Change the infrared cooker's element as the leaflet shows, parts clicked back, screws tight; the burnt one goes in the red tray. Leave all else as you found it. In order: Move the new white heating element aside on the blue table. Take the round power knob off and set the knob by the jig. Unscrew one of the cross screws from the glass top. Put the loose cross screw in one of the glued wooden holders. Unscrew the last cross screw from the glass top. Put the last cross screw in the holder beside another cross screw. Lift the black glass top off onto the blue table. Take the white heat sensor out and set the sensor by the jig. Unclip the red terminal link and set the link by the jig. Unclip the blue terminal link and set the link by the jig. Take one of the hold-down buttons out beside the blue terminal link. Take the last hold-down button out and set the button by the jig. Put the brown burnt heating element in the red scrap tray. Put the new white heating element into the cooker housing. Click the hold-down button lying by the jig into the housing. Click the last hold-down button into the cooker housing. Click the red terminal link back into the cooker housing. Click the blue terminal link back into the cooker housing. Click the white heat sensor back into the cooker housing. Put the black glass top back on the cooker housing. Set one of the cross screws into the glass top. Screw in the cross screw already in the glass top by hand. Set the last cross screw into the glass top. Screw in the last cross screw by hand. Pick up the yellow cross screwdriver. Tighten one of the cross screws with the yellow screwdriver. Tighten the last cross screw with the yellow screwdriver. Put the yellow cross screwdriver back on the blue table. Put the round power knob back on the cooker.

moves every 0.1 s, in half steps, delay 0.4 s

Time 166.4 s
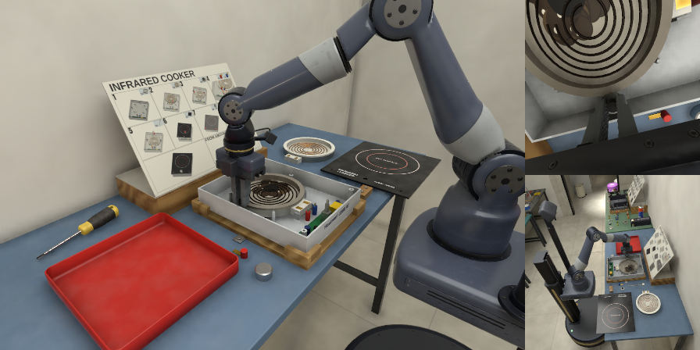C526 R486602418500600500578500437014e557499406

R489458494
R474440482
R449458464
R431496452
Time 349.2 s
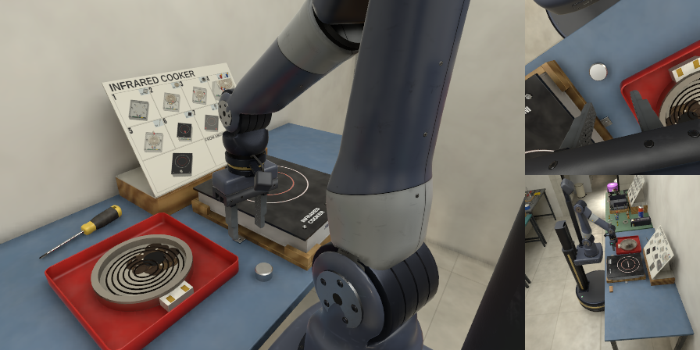C526 R494594376499600500423499437050e529478326

R501518502
hold
hold
hold
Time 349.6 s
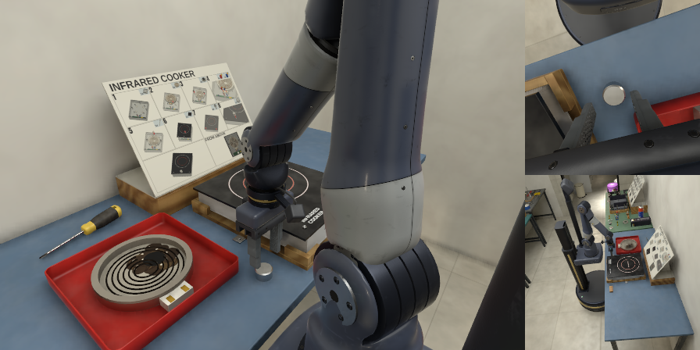C526 R500609374500600499437499423050e525479333

hold
R498500501
hold
hold
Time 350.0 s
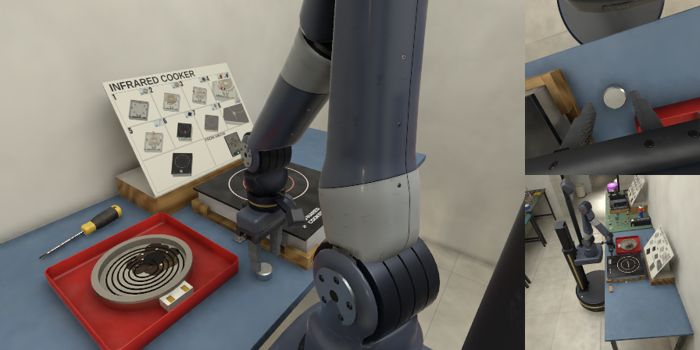C526 R501610374500600499437500422050e524480336

hold
R498520501
R496540500
R497538499
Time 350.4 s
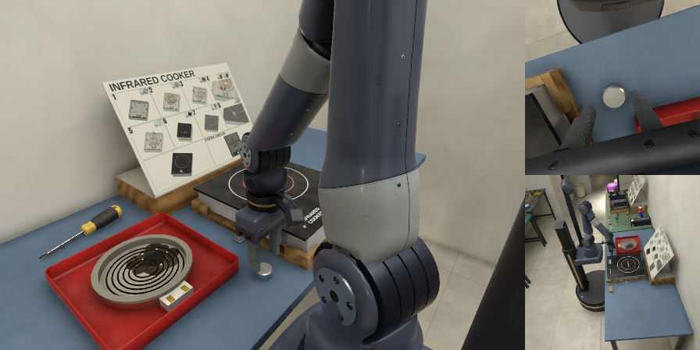C526 R500610374500600499437500422050e524480336

R500524500
R500514500
R500510500
hold
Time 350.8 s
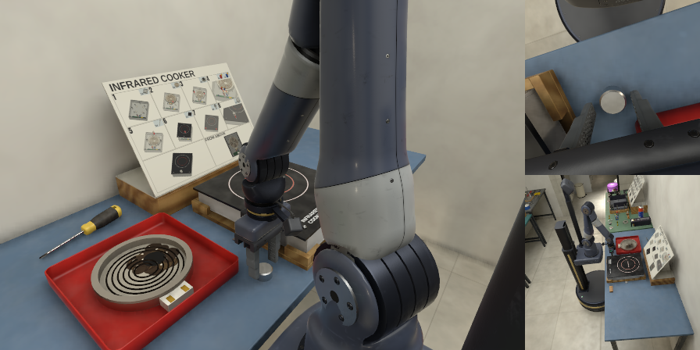C526 R500615374500600499437499422050e520481341

hold
R501500502502500499460
R501500502502500499460
R500500500500500500460
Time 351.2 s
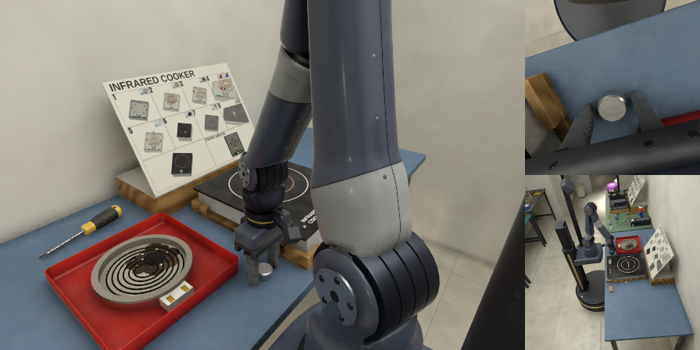C526 R499618374500600499437499422050e518482345

R502498499500500500463
hold
R500500500
hold
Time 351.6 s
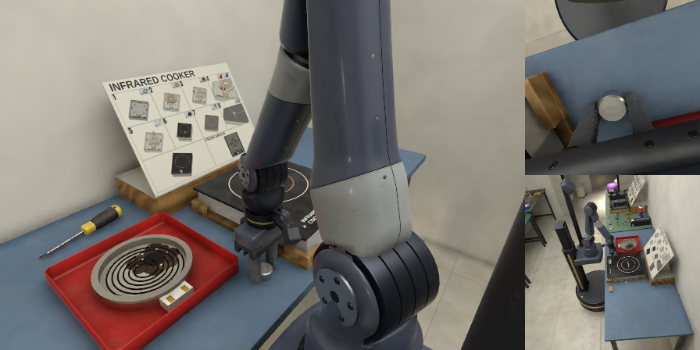C526 R499618375500600500437500422036e517482346

hold
hold
R500456500
R500414500
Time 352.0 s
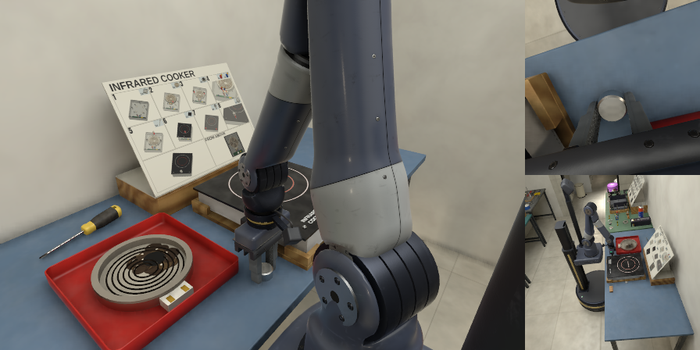C526 R500618374500600500437500422035e517482345

R504398500
R509406507498500501500
R523428525
R539450543
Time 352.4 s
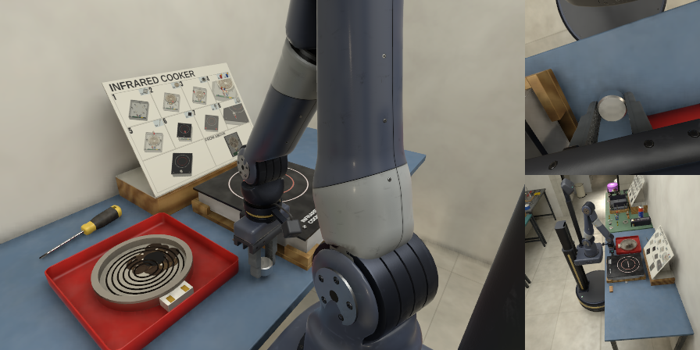C526 R499612375500600500437501422035e520481341

R556472560
R566484568
R570490573
R572492577
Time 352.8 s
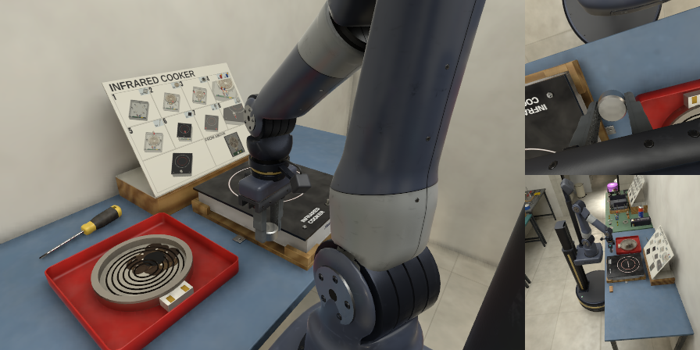C526 R503594378499600500437500422035e531478323

R572492577
R572490577
R570490573
R567492570
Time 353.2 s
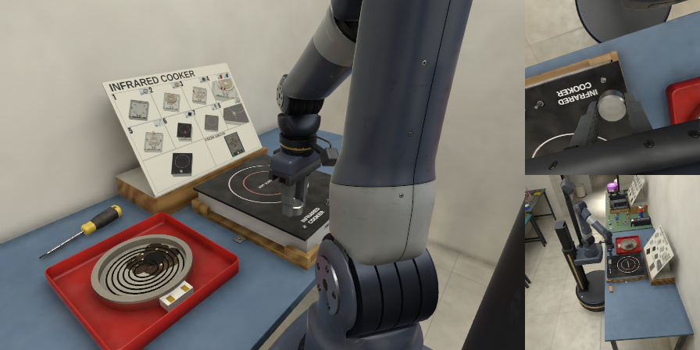C526 R517590393499600499437499422035e531478327

R543496543
R515500516
hold
hold
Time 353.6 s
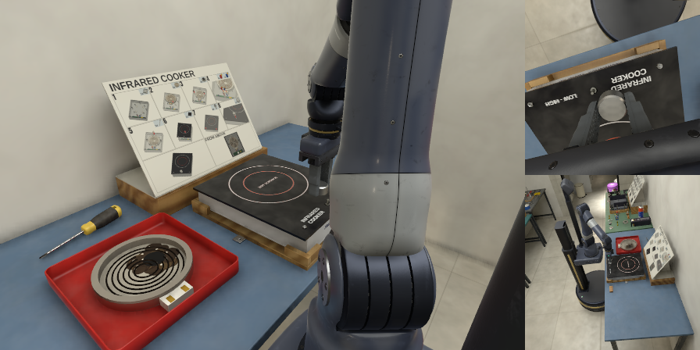C526 R532588409500600499437499422035e531480339

R503518497
R504536494501500502500
R505540496
R503534497
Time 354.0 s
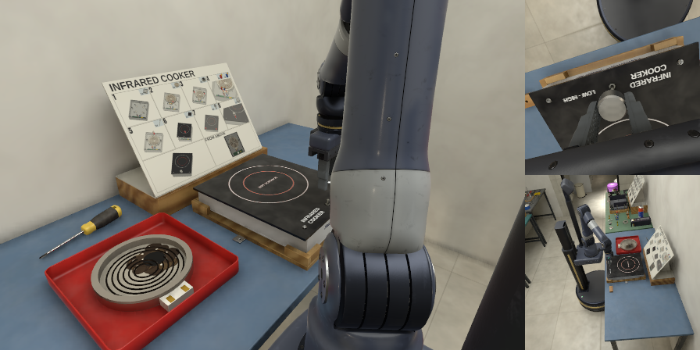C526 R536588413500600500437500422035e533481344

R502526499
R501520497
R500516500
R501514502
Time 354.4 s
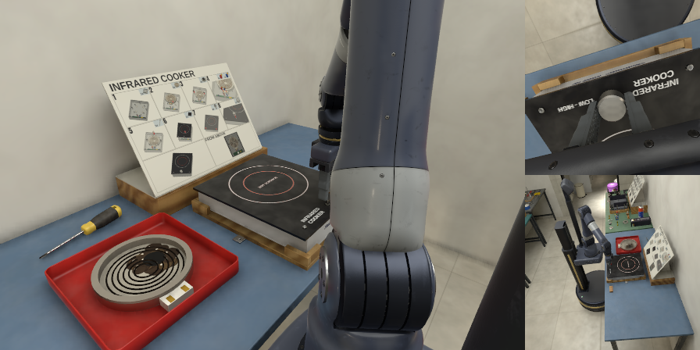C526 R537595412499600500437500422035e533482347

R501514502
R501520502
R501520502
R501518502
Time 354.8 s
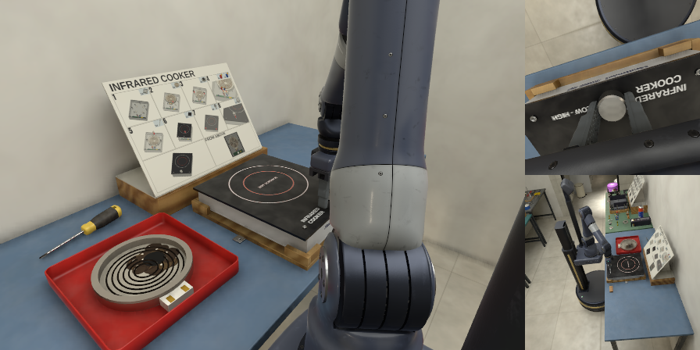C526 R537599411500600500437500422035e533483350

R501508502
R501498502
R501496502
hold
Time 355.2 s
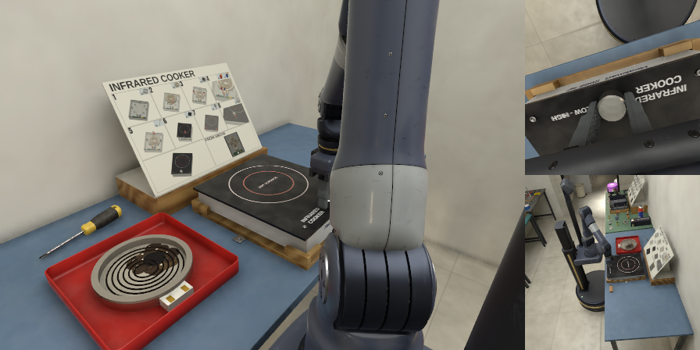C526 R537599411500600500437500422035e533483350

hold
R500500500
hold
hold
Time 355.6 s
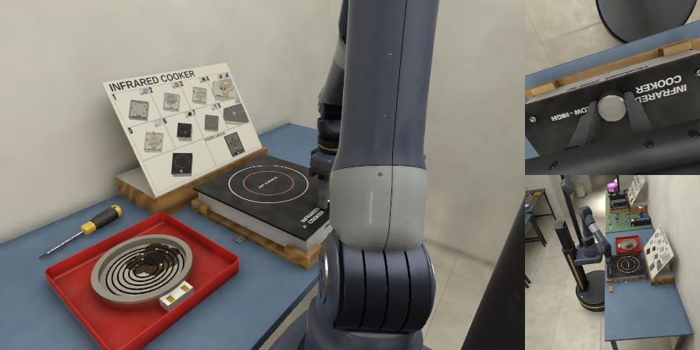C526 R537599411500600500437500422035e533483350

hold
R500500500500500500517
hold
hold
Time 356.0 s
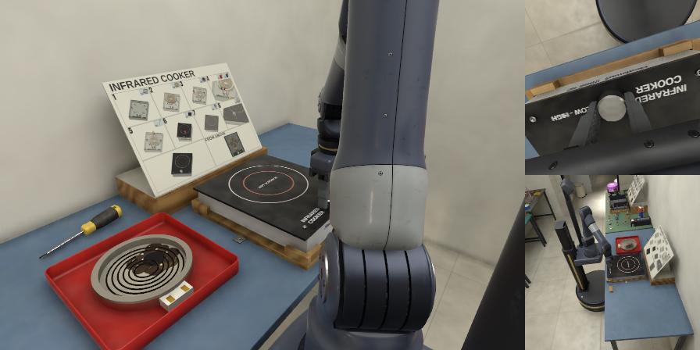C526 R537599411500600500437500422035e533483350

hold
R500484500500500500506
R500448500
R501420502500500500506
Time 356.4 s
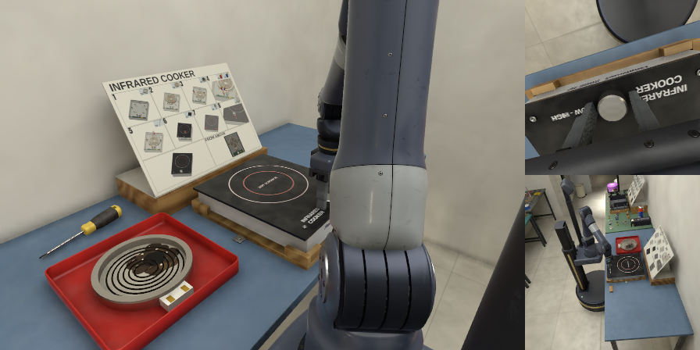C526 R537599411500600500437500422051e533483350

R500412500
R500414500500500500506
R500412500
R500426500
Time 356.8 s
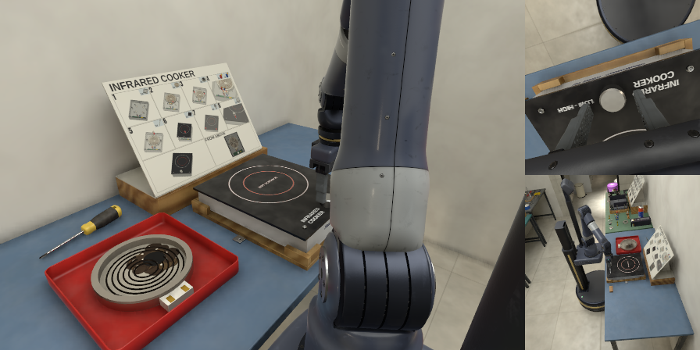C526 R537592412500600500437500422062e533482347

R500462500
hold
hold
hold
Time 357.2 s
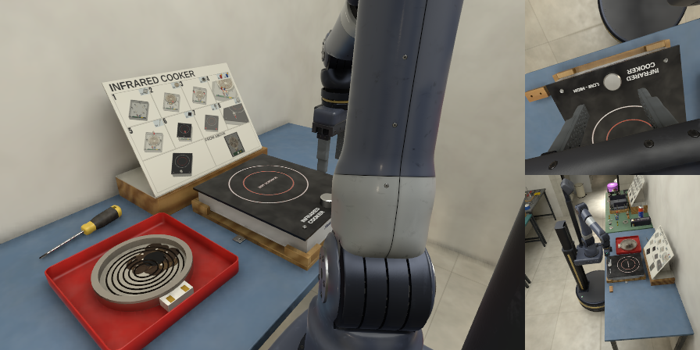C526 R537573412500600501437500422070e532479335

hold
hold
hold
hold
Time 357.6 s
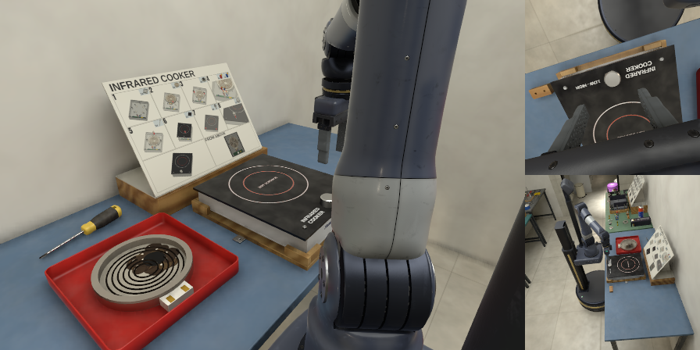C526 R537570412500600500437500422070e532479333

hold
hold
hold
hold
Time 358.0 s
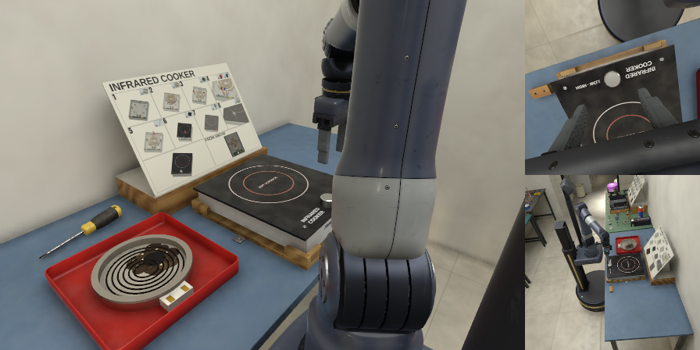C526 R537570412500600500437500422070e532479334

hold
hold
hold
hold
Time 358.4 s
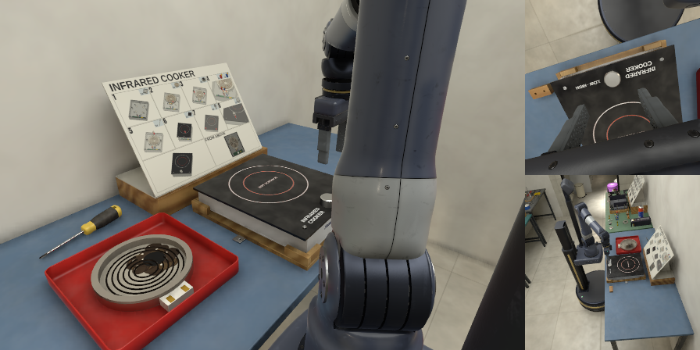C526 R537570412500600500437500422070e532479334

hold
hold
hold
hold
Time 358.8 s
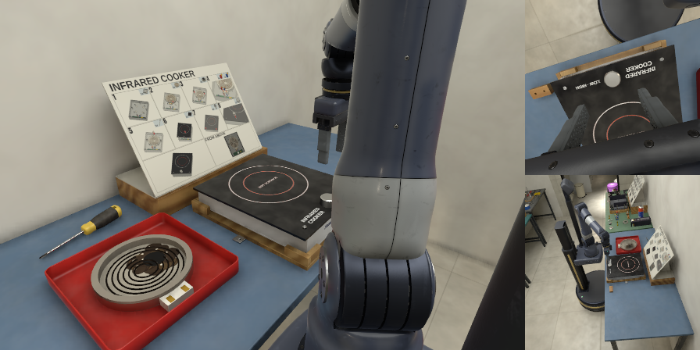C526 R537570412500600500437500422070e532479334

hold
hold
hold
hold
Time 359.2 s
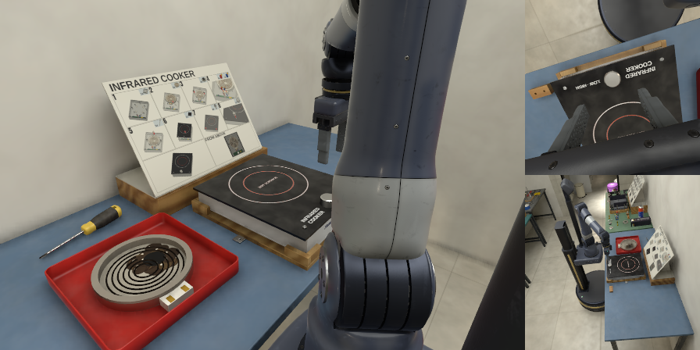C526 R537570412500600500437500422070e532479334

done
